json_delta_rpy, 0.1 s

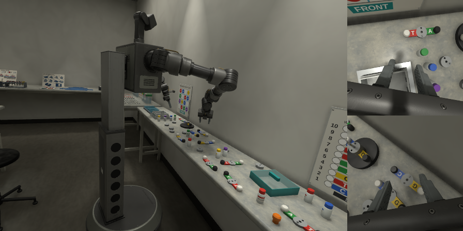R 575 -147 116, 43 39 -81, 67 -74 0, 58. L 588 377 135, 34 -22 -91, -53 -85 0, 42. Base. Camera -413 -1085 467, 57 79 -24, 82 -56 9

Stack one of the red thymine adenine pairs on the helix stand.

{"right": {"position": {"x": -2.2, "y": -25.1, "z": 2.5}, "rotation": {"roll": -0.2, "pitch": 0.4, "yaw": -5.0}}, "left": {"position": {"x": 16.8, "y": -9.1, "z": -11.3}}}
